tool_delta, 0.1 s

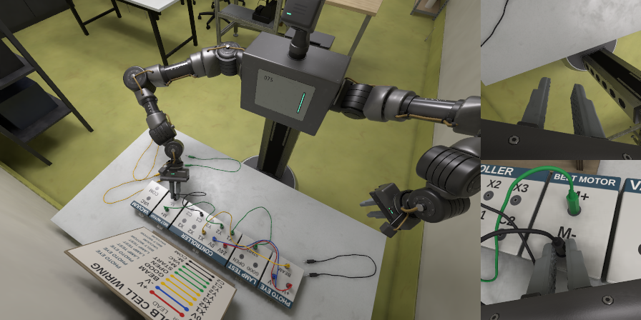R -258 878 365, -4 71 -71, -100 1 6, 13. L 403 612 220, -10 96 27, -51 -28 82, 26. Base. Camera 946, 2 84 53, 100 -3 0

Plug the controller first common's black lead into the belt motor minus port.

R500499499500500500513 L500500500 B500500500
